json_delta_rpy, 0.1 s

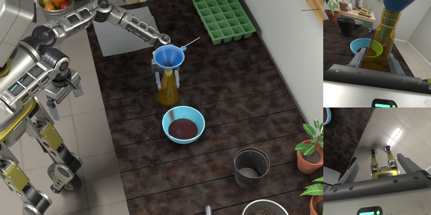R 341 6 383, 0 0 -100, 0 -100 0, 110. L 493 416 151, 60 -78 -19, -79 -61 1, 63. Camera 1106 -677 1638, -31 52 -79, 86 51 0

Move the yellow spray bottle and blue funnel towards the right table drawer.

{"left": {"position": {"x": -9.8, "y": -17.0, "z": -2.4}, "rotation": {"roll": 0.1, "pitch": 0.0, "yaw": -4.4}, "grip": 0.55}}
